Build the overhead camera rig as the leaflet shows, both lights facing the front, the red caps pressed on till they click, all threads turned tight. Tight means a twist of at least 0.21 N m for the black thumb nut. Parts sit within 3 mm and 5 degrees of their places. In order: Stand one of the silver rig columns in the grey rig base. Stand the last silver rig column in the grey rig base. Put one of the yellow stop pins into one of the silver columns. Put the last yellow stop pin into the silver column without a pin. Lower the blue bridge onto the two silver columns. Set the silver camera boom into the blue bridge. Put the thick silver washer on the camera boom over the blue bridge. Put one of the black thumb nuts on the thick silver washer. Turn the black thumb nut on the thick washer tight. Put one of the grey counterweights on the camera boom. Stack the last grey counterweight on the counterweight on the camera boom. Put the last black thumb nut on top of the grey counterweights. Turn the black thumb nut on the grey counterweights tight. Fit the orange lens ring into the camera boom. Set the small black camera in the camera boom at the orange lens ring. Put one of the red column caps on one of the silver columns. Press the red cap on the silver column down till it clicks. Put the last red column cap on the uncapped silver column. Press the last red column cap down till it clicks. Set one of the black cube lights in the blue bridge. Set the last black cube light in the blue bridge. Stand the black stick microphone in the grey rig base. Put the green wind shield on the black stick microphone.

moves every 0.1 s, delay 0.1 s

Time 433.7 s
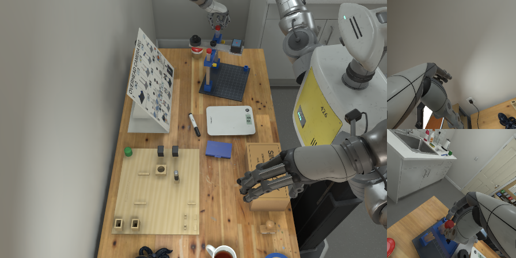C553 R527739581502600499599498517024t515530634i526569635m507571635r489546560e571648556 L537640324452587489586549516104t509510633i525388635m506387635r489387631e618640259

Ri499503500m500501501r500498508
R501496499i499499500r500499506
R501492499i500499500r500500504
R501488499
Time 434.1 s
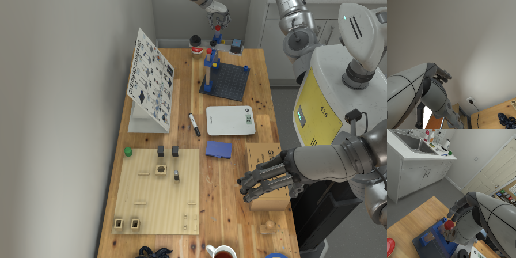C553 R527738581502600499599498517030t515528634i525573635m507573636r489543569e571648556 L537640324452587489586549516104t509510633i525388635m506387635r489387631e618640259

R500487498
R497489496r500500501
R493493493
R490497492
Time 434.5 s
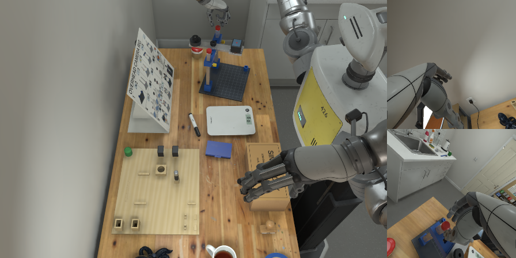C553 R526734580501600499599499517030t515528634i526573635m507573636r489543571e573647555 L537640324452587489586549516104t509510633i525388635m506387635r489387631e618640259

R491499492
R494500495
hold
hold
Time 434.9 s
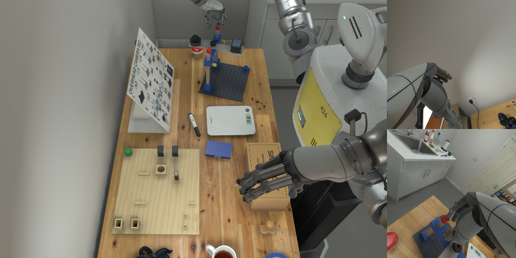C553 R522734578502600500599498517030t515528634i526573635m507573636r489543571e570648555 L537640324452587489586549516104t509510633i525388635m506387635r489387631e618640259

hold
hold
R501499498
R501501498
